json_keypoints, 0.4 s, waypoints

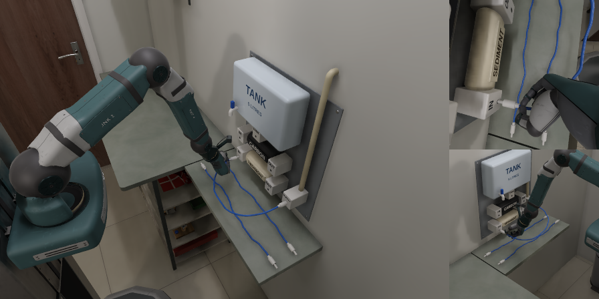R 597 269 948, 54 69 -48, -1 -57 -82, 0, tips 17 36 107, 19 51 109, 7 45 63. Camera 287 -561 1775, 26 71 -65, 94 -34 0
{"arm": {"points": [532.1, 186.4, 1005.4, 597.4, 274.5, 955.8, 597.3, 263.1, 939.4], "thumb": [17.4, 36.0, 106.9], "index": [19.1, 50.7, 108.6], "middle": [6.6, 44.8, 62.8]}}

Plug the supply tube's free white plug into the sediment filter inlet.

{"arm": {"points": [534.7, 186.5, 1005.4, 600.0, 275.0, 956.4, 599.9, 263.0, 939.1], "thumb": [21.4, 60.6, 88.9], "index": [25.2, 28.6, 88.5], "middle": [6.6, 44.6, 62.5]}}
